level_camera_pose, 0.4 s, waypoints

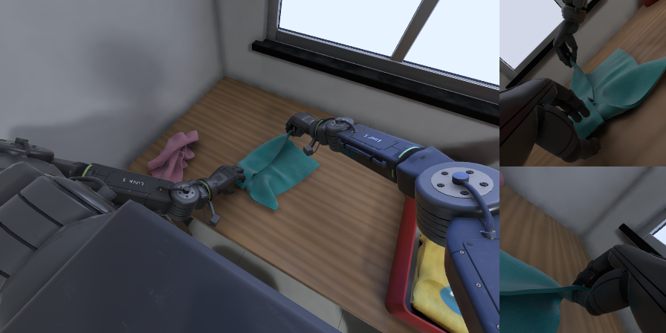R 138 544 501, -19 93 32, -50 -37 79, 0, tips 13 38 103, 18 48 105, 3 45 105, -11 42 102, -23 43 92. L -39 586 325, 27 92 30, -62 40 -68, 30, tips 12 -19 104, 18 -60 105, 3 -62 105, -11 -62 102, -23 -63 92. Base. Head 30 56. Camera 616, 0 83 56, 100 0 0
R535636375481593532450463579000t500500500i500500500m500500500r500500500l500500500 L490647331527592530438540432030t500500500i500500500m500500500r500500500l500500500 B500500500 E500500

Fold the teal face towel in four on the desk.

Rt502517491i499488496m501494497r500501500 L491647332531588535441547434032t500502500i500499500
